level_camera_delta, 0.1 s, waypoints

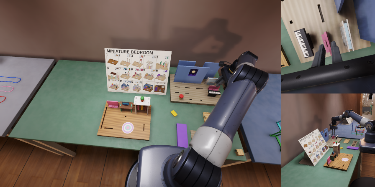R 518 698 566, -26 97 3, 10 0 100, 17. Base. Head 5 55. Camera 787, 0 82 57, 100 0 0

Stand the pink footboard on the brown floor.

R500517500500500501500 E499498
